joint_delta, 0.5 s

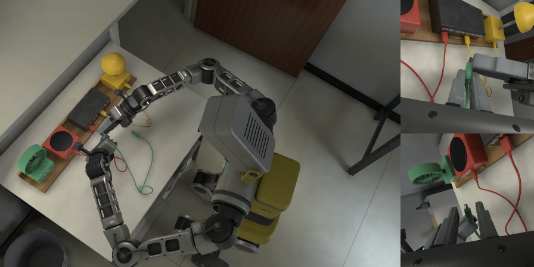R joints 69 32 -71 91 -108 42 -96, 574 1 145, 47 68 -57, -24 -52 -82, 28. L joints 68 35 -67 88 -89 50 -159, 558 26 139, 30 -72 -62, -46 -68 57, 10. Torso joints 330. Base. Camera 167 491 1516, 5 -42 -91, -93 -36 12

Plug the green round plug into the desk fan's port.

R527561505573517562509500 L500500500500500500500491 B500500500
